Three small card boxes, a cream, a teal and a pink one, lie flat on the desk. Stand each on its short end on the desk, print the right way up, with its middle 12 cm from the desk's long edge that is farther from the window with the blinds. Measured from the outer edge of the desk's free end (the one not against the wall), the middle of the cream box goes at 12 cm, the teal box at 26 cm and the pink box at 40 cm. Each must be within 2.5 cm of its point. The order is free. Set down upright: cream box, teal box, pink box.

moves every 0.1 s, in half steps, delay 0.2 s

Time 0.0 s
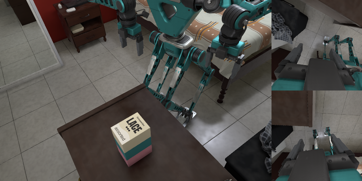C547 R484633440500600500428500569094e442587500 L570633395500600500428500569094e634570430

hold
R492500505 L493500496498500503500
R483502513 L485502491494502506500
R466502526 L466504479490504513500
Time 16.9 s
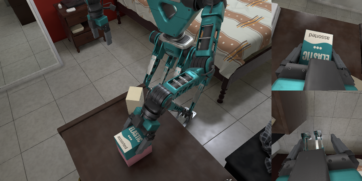C547 R446635469500600500428500569094e423592538 L480664340446577466446500584088e558641412

hold
L500500500500500500497
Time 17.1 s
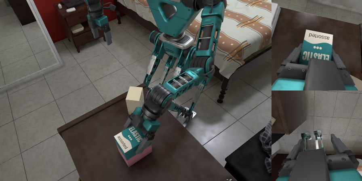C547 R446635469500600500428500569094e423592538 L480664340446577466446500584085e558641412

hold
hold
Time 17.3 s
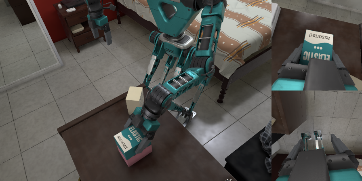C547 R446635469500600500428500569094e423592538 L480664340446577466446500584084e558641412

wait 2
L502498501
L503494502498502499500
L506488506494508494500
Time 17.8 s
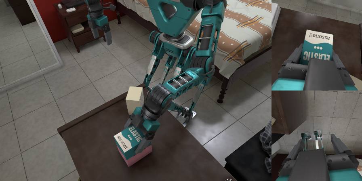C547 R446635469500600500428500569094e423592538 L480664340446577466446500584084e558641412

L506482509490514489500
L508478510486520484500
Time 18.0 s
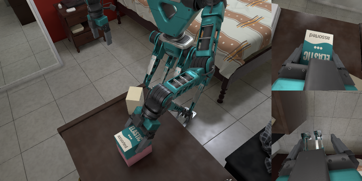C547 R446635469500600500428500569094e423592538 L481663341447577465448503586084e559641412

L511478509484524481500
L511478509482526480500
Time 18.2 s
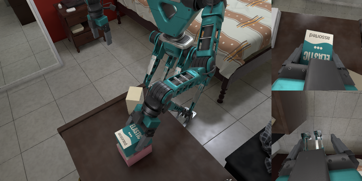C547 R446635469500600500428500569094e423592538 L482661342449578465455510589084e560640411

L510478511481526481500
L513480510481526481500
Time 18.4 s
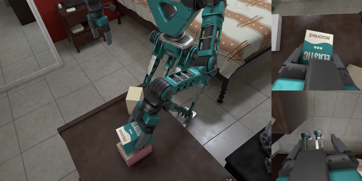C547 R446635469500600500428500569094e423592538 L483659343451580465466520592084e561639410

L513482510482526480500
L514482511482526480500
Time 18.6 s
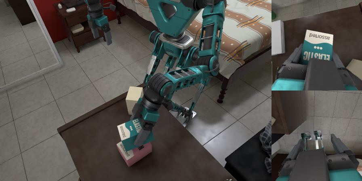C547 R446635469500600500428500569094e423592538 L484656344454581464477529593084e562639409

L515482514482526480500
L516486512482526480500
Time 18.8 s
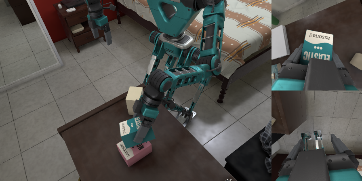C547 R445635469500600500428500569094e423592538 L486654345456582462489537592084e564637408

L518488513484526481500
L518488513484526481500
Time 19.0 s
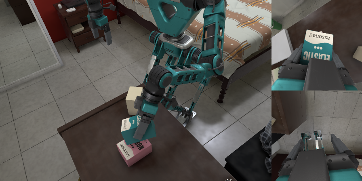C547 R446635469500600500428500569094e423592538 L488653347459582461502544590084e566637407

L521490512482526480500
L521492512482526480500
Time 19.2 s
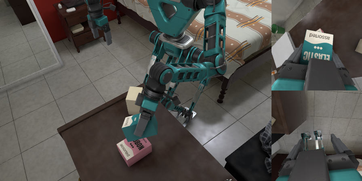C547 R446635469500600500428500569094e423592538 L490651348461583459514549586084e568636406

L519494514482526480500
L521494512482526480500
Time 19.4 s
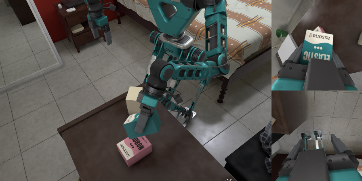C547 R446635469500600500428500569094e423592538 L492651350464583457527553580084e571636405

L522496513482526480500
L521498515482528480500
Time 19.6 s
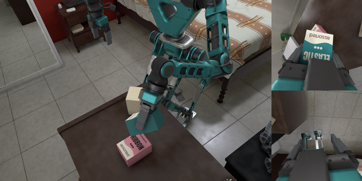C547 R446635469500600500428500569094e423592538 L495650351466582455539556573084e574635405

L519500514482526480500
L519502514482526480500
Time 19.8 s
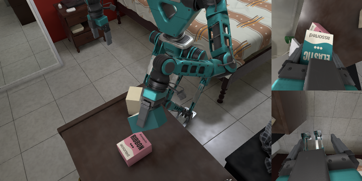C547 R446635469500600500428500569094e423592538 L497650353467582452551558564084e577635404

L518502516484526481500
L515504518484526481500
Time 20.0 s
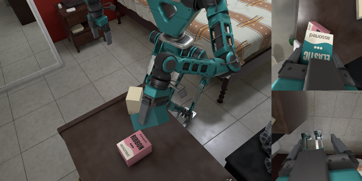C547 R445635469500600500428500569094e423592538 L499650354469581450562557554084e580634404

L512508519481526481500
L510512518481526481500
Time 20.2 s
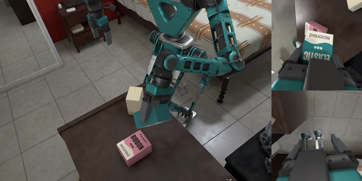C547 R446635469500600500428500569094e423592538 L501650356470580448571556543084e583634404

L508514517482526480500
L503516518482526480500
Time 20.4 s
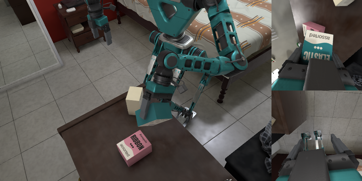C547 R446635469500600500428500569094e423592538 L502652359470577444581552529084e586634404

L500518516482526480500
L499520513482526480500
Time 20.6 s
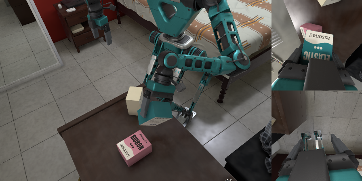C547 R446635469500600500428500569094e423592538 L503654360470576442585548519084e588633404

L500520512482526480500
L500520512482526480500
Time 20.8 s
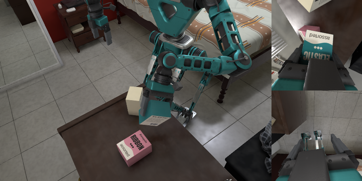C547 R446635469500600500428500569094e423592538 L502656362470574440591542507084e589633405

L499522509482526480500
L498522508481526481500
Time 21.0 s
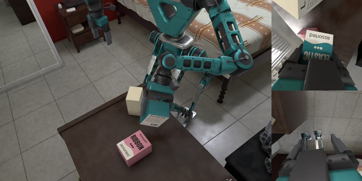C547 R446635469500600500428500569094e423592538 L502658363470572438594535495084e591633405

L498522508481528481500
L498522508482526480500
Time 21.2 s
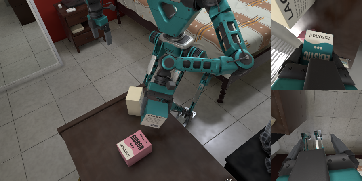C547 R446635469500600500428500569094e423592538 L502661364469570436595527483084e592633405

L499522506484526481500
L499520506485524482500
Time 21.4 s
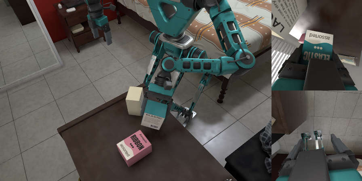C547 R446635469500600500428500569094e423592538 L502664365467567434594515469084e593633405

L500518504484522483500
L498512503488516488500
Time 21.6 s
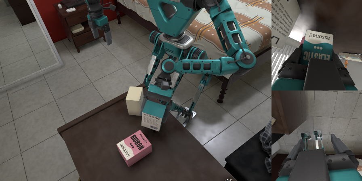C547 R446635469500600500428500569094e423592538 L502666366466566433592508462084e594633405

L499508502494510494500
L499504502498504496500
